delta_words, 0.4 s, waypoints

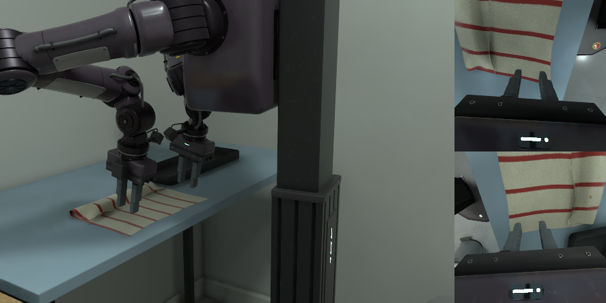R -107 405 1307, -15 98 11, -81 -19 55, 31. L -230 405 1123, -15 98 11, 81 19 -55, 31. Base. Camera 461, 0 24 97, 100 1 0

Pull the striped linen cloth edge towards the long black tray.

R right 28 up 3 near 20 tipnear 5 tipright 7 L right 28 up 3 near 20 tipnear 5 tipright 7 B500500500
